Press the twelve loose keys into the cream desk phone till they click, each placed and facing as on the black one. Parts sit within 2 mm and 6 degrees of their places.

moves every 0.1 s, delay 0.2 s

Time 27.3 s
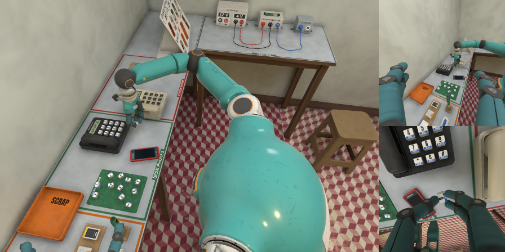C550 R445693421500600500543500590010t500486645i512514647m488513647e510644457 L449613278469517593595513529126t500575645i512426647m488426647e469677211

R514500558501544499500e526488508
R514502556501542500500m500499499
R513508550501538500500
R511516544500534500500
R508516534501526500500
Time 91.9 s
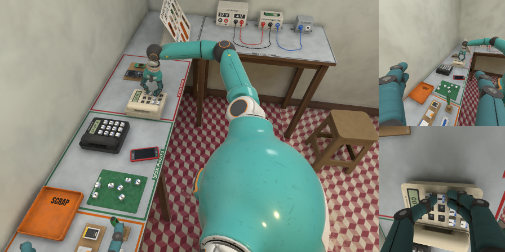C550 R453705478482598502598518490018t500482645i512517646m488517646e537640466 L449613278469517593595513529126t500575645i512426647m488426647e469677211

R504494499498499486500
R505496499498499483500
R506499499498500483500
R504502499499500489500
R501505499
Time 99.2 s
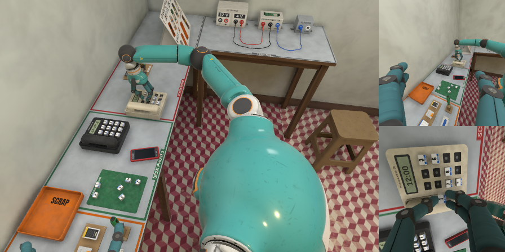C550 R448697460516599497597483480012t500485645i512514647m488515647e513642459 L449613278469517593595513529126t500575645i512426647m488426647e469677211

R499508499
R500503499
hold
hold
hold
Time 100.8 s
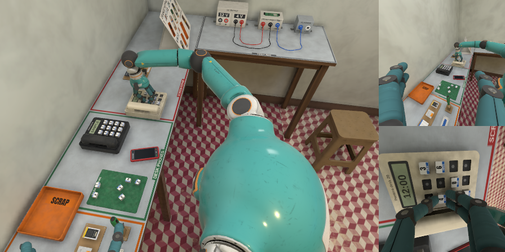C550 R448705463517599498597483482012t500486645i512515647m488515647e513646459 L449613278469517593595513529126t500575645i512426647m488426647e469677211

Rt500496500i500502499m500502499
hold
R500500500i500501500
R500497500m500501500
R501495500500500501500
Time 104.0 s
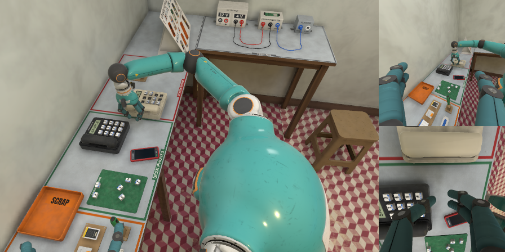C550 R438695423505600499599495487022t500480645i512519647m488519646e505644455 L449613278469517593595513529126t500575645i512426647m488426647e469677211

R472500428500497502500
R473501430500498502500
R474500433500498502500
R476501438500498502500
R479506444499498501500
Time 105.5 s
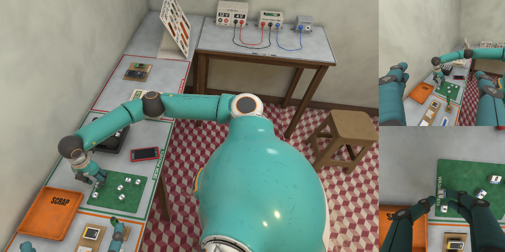C550 R411707354500600500600500495022t500480645i512519647m488519646e469652402 L449613278469517593595513529126t500575645i512426647m488426647e469677211

hold
R501504501
R501508502
R500510502
R500508501
R500506500
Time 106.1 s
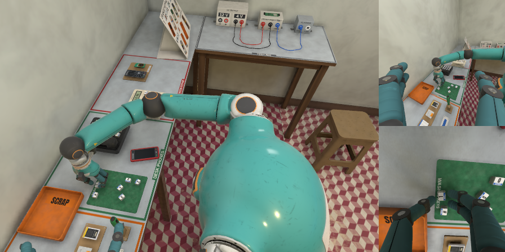C550 R411710355500600500600500495022t500480645i512519647m488519646e469653403 L449613278469517593595513529126t500575645i512426647m488426647e469677211

R500504500t500504500i500496500m500496500
Ri500495500
Rt500504500i500495500m500495500
Rt500504500i500495500m500495500
Rt500502500i500494500m500495500
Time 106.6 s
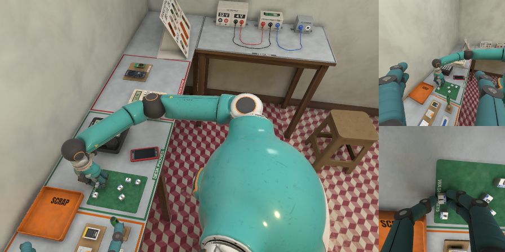C550 R411712355500600500600500495016t500483645i512516647m488516646e469654403 L449613278469517593595513529126t500575645i512426647m488426647e469677211

Ri500498499m500499499
Rt500505498i500497498m500498498
Rm500498499
R501497502t500506498i500496499m500497499
R503483512500501499500
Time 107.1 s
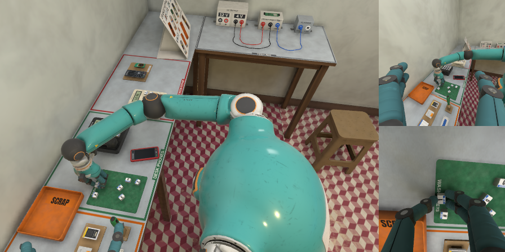C550 R411712355500600500600500495013t500484646i512513647m488514646e469654403 L449613278469517593595513529126t500575645i512426647m488426647e469677211

R506468524
R510463536499501498500
R513466546499501498500
R515473556500502497500
R517481561500502496500
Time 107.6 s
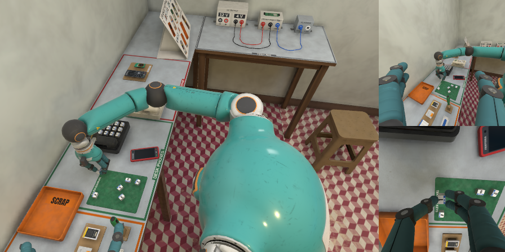C550 R415699367502600499600498494012t500485645i512514647m488514646e471649412 L449613278469517593595513529126t500575645i512426647m488426647e469677211

R519488567500502496500
R520494570500502497500
R521499573500502496500
R520500575499502496500
R520500573499502496500
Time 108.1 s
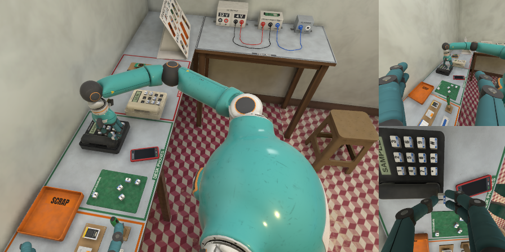C550 R425691403507600499599493490012t500485645i512514647m488514646e484644436 L449613278469517593595513529126t500575645i512426647m488426647e469677211

R520500571500502497500
R519500568501502497500
R518500564501502497500
R516503557500502497500
R514507550500502497500
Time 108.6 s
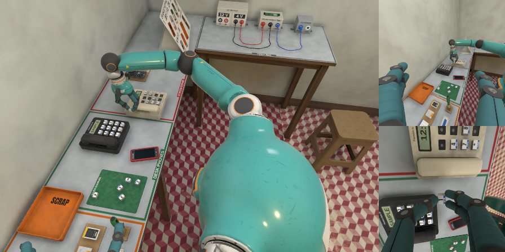C550 R436691442513599498598487486012t500485645i512514647m488514646e501643452 L449613278469517593595513529126t500575645i512426647m488426647e469677211

R512513541
R509519530501501499500
R505520516
R501516505
R499509500
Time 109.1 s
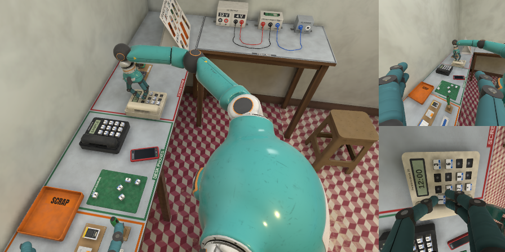C550 R442698464517598497597483483012t500485645i512514647m488514646e506644455 L449613278469517593595513529126t500575645i512426647m488426647e469677211

R499503499
hold
hold
R500500500
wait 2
R500504501499498500500
R500507501499496500500
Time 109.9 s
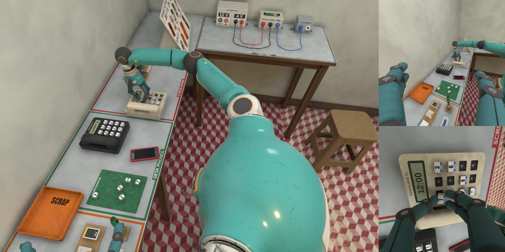C550 R442701464517599497597483483012t500485645i512514647m488514646e507646456 L449613278469517593595513529126t500575645i512426647m488426647e469677211

R500507500
R500505500500499500500
R500504500
R500503500
R498501500
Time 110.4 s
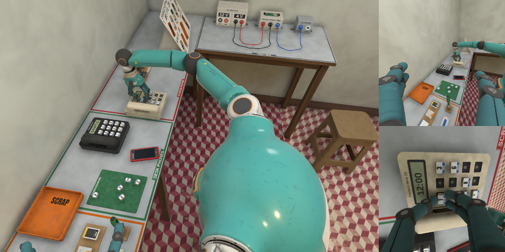C550 R442704465517599497598483487012t500485645i512514647m488514646e506647455 L449613278469517593595513529126t500575645i512426647m488426647e469677211

R497501500t500503499m500497500
Rt500501500i500499500m500499500
Rt500499500i500501500m500501500
R500501501t500497500i500502499m500502499
Rt500496500i500503499m500503499
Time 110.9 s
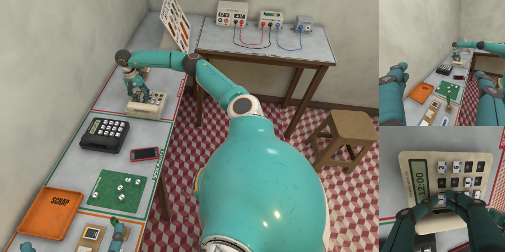C550 R441705465517599497598483487012t500485645i512514647m488514647e506647455 L449613278469517593595513529126t500575645i512426647m488426647e469677211

Ri500502500
Rm500501500
R500498500t500497501
R501496500500500501500t500496501
R505493499500500503500t500498501i500501500
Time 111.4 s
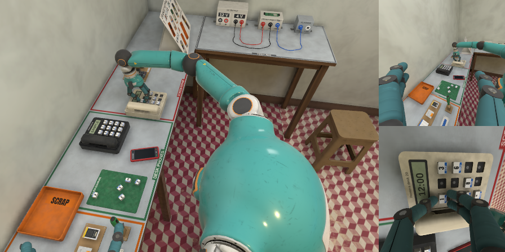C550 R441705465517599497598483487017t500483645i512518647m488517646e506647455 L449613278469517593595513529126t500575645i512426647m488426647e469677211

R510493498501500504500t500500501
R512495498501500505500t500501500i500500499
R512499498501500505500
R507503498
R502505499
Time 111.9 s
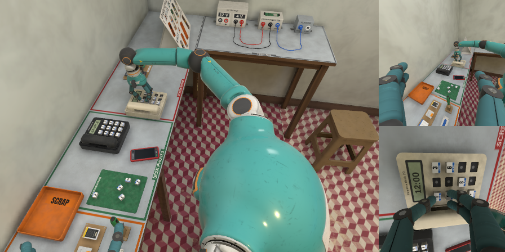C550 R445702464511599498599489487020t500481646i512518647m488517646e513645459 L449613278469517593595513529126t500575645i512426647m488426647e469677211

R500507500
R500509500
R501509500
Rt500497501
hold
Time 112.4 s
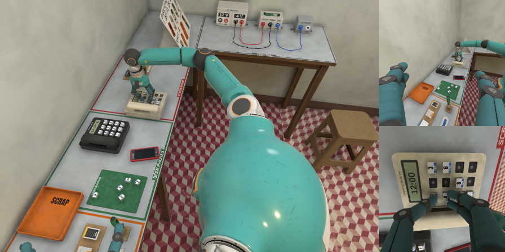C550 R446703464508600499599492487018t500483645i512518646m488517646e517645461 L449613278469517593595513529126t500575645i512426647m488426647e469677211

Rt500496502
Rt500495502i500501500m500502500
R502501500t500494502
R501494499500499498500t500493502
R499484495500496499500t500494502
R498476488499492500500t500499500
R498476476498484501500t500502499
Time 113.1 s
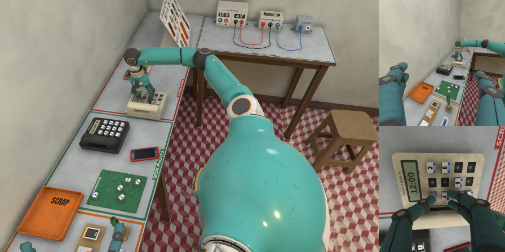C550 R447702464509600499599491488024t500478646i512518646m488519646e517645461 L449613278469517593595513529126t500575645i512426647m488426647e469677211

R496482464498476501500t500503499
R494490453498469501500
R492495445497463501500e488498494
R492498437497457501500
R492500432497454502500
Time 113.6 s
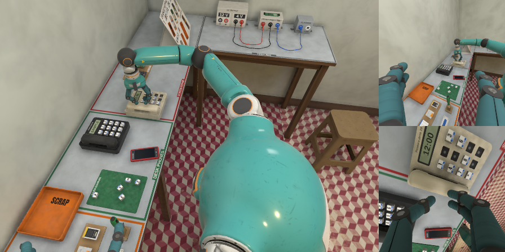C550 R444692445507600500595494530023t500479645i512519646m488519646e515642460 L449613278469517593595513529126t500575645i512426647m488426647e469677211

R491501428496452502500
R490500425496450502500
R491500425497449502500
R491500426498449502500
R491501427498451501500
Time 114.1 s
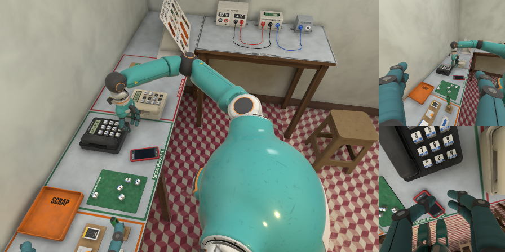C550 R440692407504600500535499594023t500479645i512519646m488519646e500644451 L449613278469517593595513529126t500575645i512426647m488426647e469677211

R492502430498453501500
R493509437499457502500
R493518442499460502500
R494525450499465501500
R495528459499472501500
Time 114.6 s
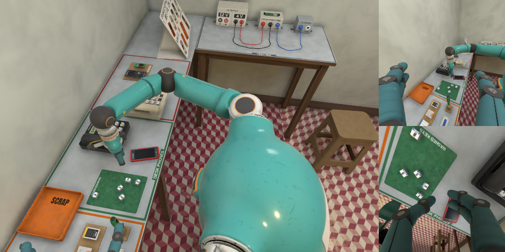C550 R435695369501600501449500586023t500479645i512519646m488519646e480647430 L449613278469517593595513529126t500575645i512426647m488426647e469677211

R497526472499481501500
R499520485499489501500
R499511494
R500504498500499500500
hold
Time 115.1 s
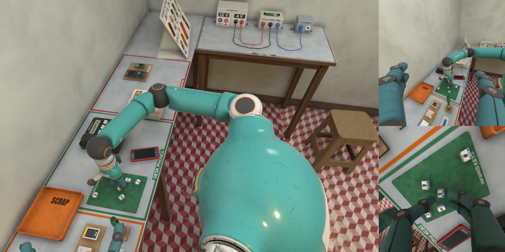C550 R434707352500600500420500559023t500479645i512519646m488519646e473654416 L449613278469517593595513529126t500575645i512426647m488426647e469677211

hold
hold
R500504500500501500500
R501508500500502500500
R501510500
R501509500
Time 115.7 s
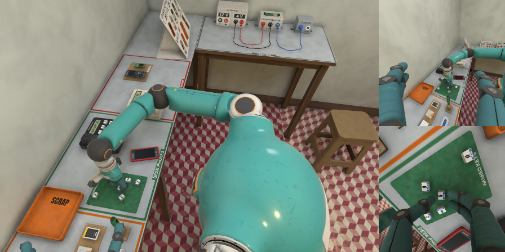C550 R434709352500600500420500560023t500479645i512519646m488519646e473655416 L449613278469517593595513529126t500575645i512426647m488426647e469677211

R500506500
R500503500t500504500i500496500m500497500
Rm500496500
Rt500504500i500496500m500496500
Rt500504500i500495500m500496500
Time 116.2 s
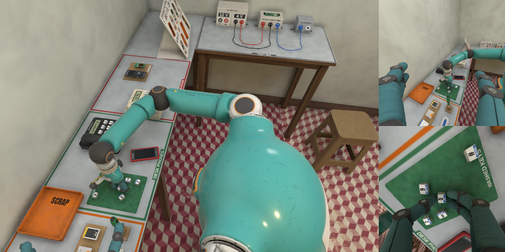C550 R434712352500600500421500561019t500481645i512517646m488518646e473657416 L449613278469517593595513529126t500575645i512426647m488426647e469677211

Rt500504500m500496500
Rt500499500i500498500m500496500
Rt500502499m500499499
R500501500t500505498i500497499m500498499
R500498502500501500500m500499499
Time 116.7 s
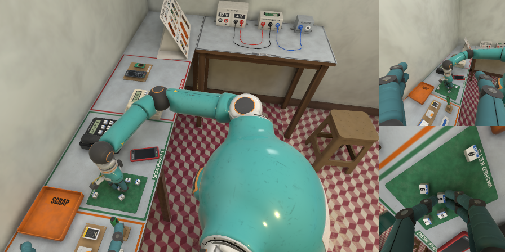C550 R434712352500600500421500561013t500483646i512513647m488514647e473657416 L449613278469517593595513529126t500575645i512426647m488426647e469677211

R501484512500508500500m500498499
R503470525500516499500i500496498
R505466537500523498500m500497499
R506470546500529498500
R507476555501535497500
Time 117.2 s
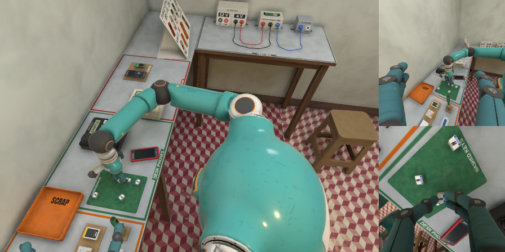C550 R435703360501600500432501573012t500485645i512513646m488514646e475654420 L449613278469517593595513529126t500575645i512426647m488426647e469677211

R508484561501539497500
R509491567502543497500
R510496571503546496500
R510500574503548496500e537491534
R510500576504549496500
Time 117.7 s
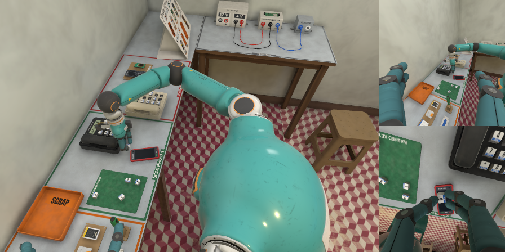C550 R439694392505600499497501600012t500485645i512513646m488514646e489647441 L449613278469517593595513529126t500575645i512426647m488426647e469677211

R510500575504548496500
R510501575505548496500
R510500573506547496500
R510500569506544496500
R508501563505540496500
